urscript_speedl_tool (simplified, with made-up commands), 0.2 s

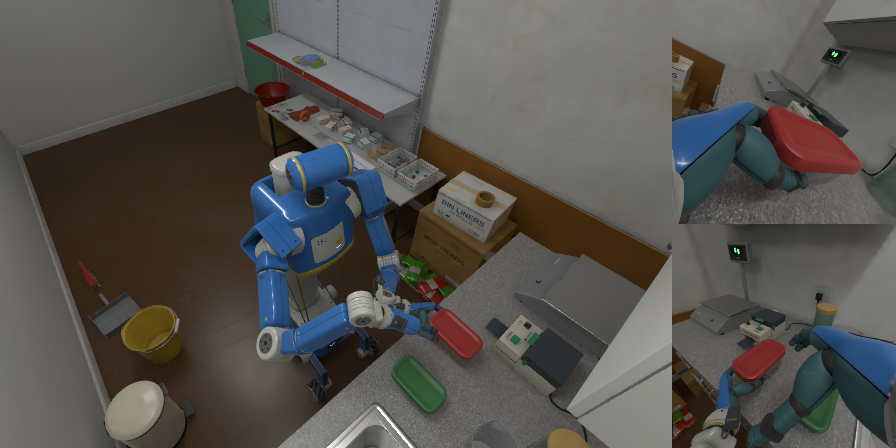R 225 940 512, 35 79 51, 82 0 -57, 96, tips 15 -26 115, 21 118 116, 4 120 117. L 364 1095 558, 61 26 -75, -78 0 -63, 69, tips 14 -5 124, 21 -90 125, 4 -89 125. Base. Camera 2082, 0 72 69, 100 0 0

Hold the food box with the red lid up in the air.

right: speedl(in_tool([0.000, 0.000, 0.000, 0.00, 0.00, 0.00]), a=5)
right: rq_move(0)
right: set_thumb([0.000, 0.000, 0.000])
right: set_index([0.000, 0.000, 0.000])
right: set_middle([0.000, 0.000, 0.000])
left: speedl(in_tool([0.086, 0.030, -0.052, -0.54, 0.00, 0.19]), a=5)
left: rq_move(111)
left: set_thumb([0.000, 0.000, 0.000])
left: set_index([0.000, 0.000, 0.000])
left: set_middle([0.000, 0.000, 0.000])
set_base([0.000, 0.000, 0.00])
